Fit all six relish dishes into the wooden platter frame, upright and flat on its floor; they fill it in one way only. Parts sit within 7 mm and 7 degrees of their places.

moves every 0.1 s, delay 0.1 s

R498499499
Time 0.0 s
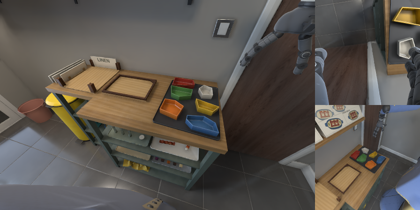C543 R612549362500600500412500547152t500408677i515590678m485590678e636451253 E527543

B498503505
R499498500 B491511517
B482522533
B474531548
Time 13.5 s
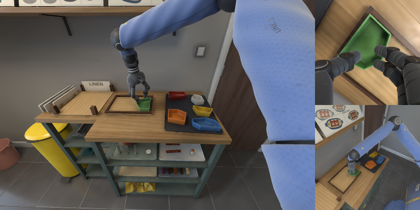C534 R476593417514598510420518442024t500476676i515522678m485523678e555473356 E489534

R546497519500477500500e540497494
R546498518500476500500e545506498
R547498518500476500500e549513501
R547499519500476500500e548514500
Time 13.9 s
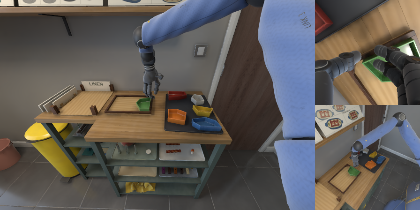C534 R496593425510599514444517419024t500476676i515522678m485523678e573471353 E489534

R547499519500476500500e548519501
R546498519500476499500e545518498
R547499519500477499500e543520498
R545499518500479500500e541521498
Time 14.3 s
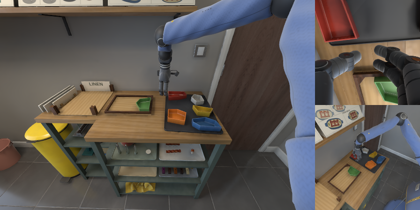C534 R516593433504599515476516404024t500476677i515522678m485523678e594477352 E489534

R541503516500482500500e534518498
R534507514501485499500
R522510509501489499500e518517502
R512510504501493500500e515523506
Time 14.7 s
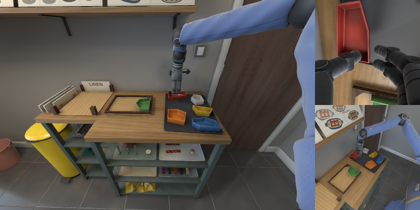C534 R533595440500599515503515401024t500476677i515522678m485523678e608484350 E489534

R505506501500497500500e509517506
Re502508504
hold
hold
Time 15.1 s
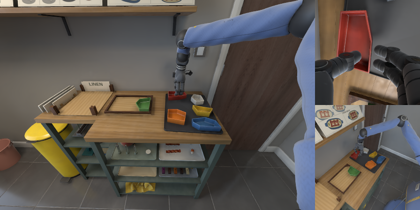C534 R537598442499599515510515402024t500476677i515522678m485523678e612489351 E489534

hold
hold
R500506499t500505500i500496500m500495500
R500514498
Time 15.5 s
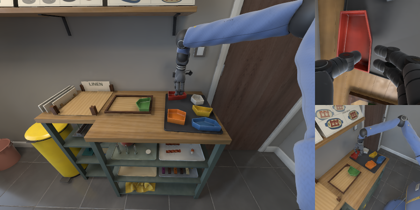C534 R537598442499599515510515402023t500476676i515522678m485523678e612489351 E489534

R500519498t500505500i500496500
R500520498t500505500i500496500m500495500
R500517499t500505500i500496500m500495500
R499512499t500505500i500496500m500495500
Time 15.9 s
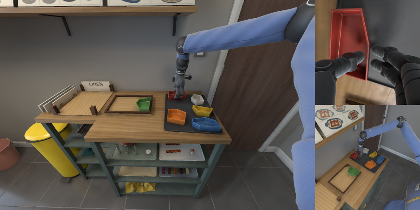C534 R537607441499599515510515402011t500483677i515517678m485516678e613493353 E489534

R499506499t500505500i500496500m500495500
Rt500505500i500496500m500495500
Rt500499500i500496500m500495500
Rt500499500i500495500m500500499
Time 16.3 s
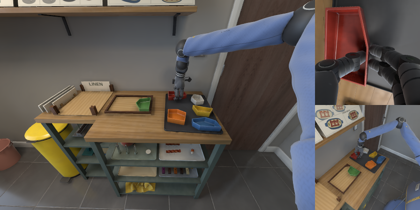C534 R537610441499599515510515402002t500488677i515513678m485512679e613495354 E489534

Rt500502499i500499500m500498499
Rt500513495i500495497m500493497
Rt500522490i500488494m500485494
Rt500527486i500482491m500480491
Rt500525486
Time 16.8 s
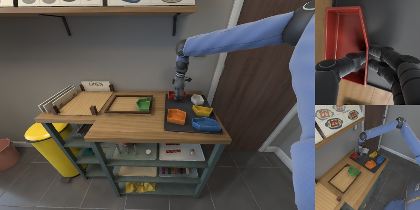C534 R537610441499599515510515402000t500489676i515511678m485511678e613495354 E489534

Rt500524487i500481491
R499497498
R499490498
R499481499
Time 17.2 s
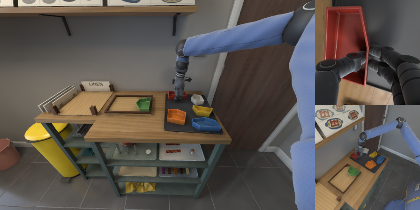C534 R537609441499599515510515402000t500490676i515511677m485510678e613495353 E489534

R495470499e495486495
R487465497
R471468495
R457478493
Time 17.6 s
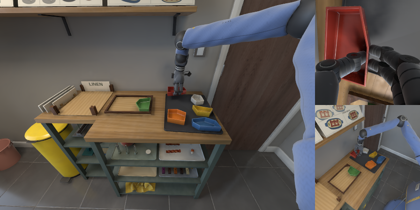C534 R534598441499599515510515402000t500490676i515511677m485510678e611490351 E489534

R449488493e464493512
R447494493e462495513
R446497493501499500500e462498513
R447497493e462501513
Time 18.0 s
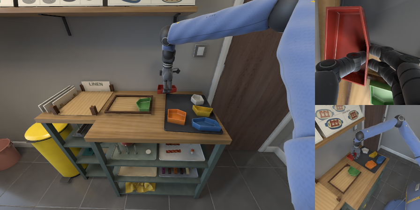C534 R513594439499599515510515402000t500490676i515511677m485510678e598486355 E489534

R447497492e461502512
R447497492e460501511
R447498492501499500500e459502510
R447498493e458503509
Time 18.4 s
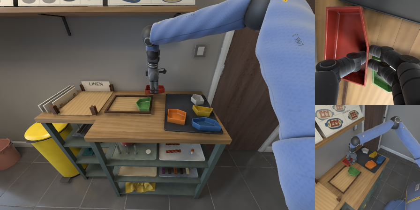C534 R490593436499599516510516402000t500490676i515511677m485510678e581485360 E489534

R447499492e457504508
R446498493e457504507
R446498492e456505506
R447498492e455506504
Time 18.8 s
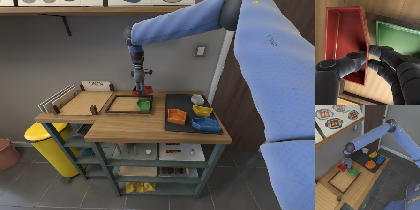C534 R468594434499599516511516402000t500490676i515511677m485510678e562485363 E489534

R447498492501499500500e454506502
R447498493e454507501
R452499493e457508500
R459501494e463508499
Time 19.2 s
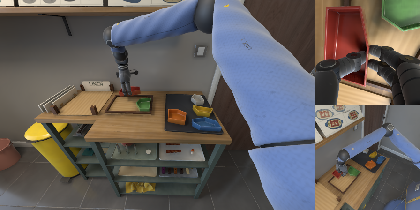C534 R446594432499599516512516402000t500490676i515511677m485510678e543487364 E489534

R470503495500499501500e473508500
R481503496
R491501498
hold
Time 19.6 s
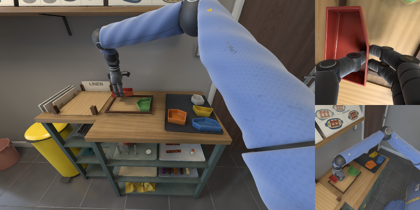C534 R435596431499599515513515402000t500490676i515511677m485510678e531489364 E489534

hold
R500498499501500500500
R499499499
R500504499500499500500
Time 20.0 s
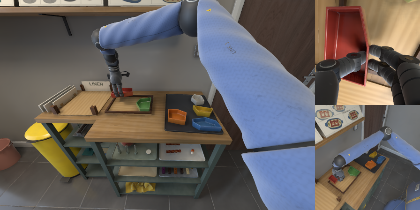C534 R435596431499599516513516402000t500490676i515511677m485510678e530489364 E489534

R500510499
R501515500500499499500
R500516499
R499515499
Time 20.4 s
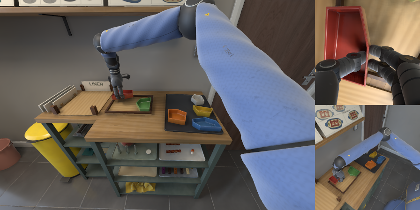C534 R435601431499599515514515402000t500490676i515511677m485510678e530492365 E489534

R499513499
R499511500
R498508500
R498504500
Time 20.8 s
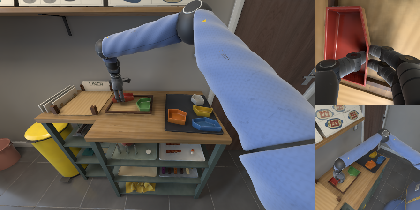C534 R435607431499599515514515402000t500490676i515511677m485510678e530495367 E489534

hold
hold
R499500499500500500500t500512494i500490496m500490496
R499499499t500500501i500499500m500499500
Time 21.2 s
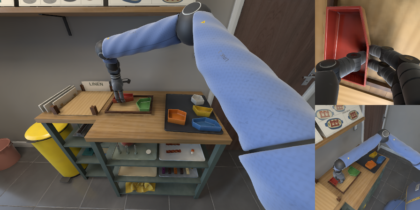C534 R435608432499599515514515402000t500490676i515511677m485510678e529496367 E489534

Rt500499500i500501500m500501500
R499498499t500498500i500503500m500503500
Rt500497499i500504500m500504500
R499496498t500491499i500508500m500508500
R499489498t500489500i500509500m500510500
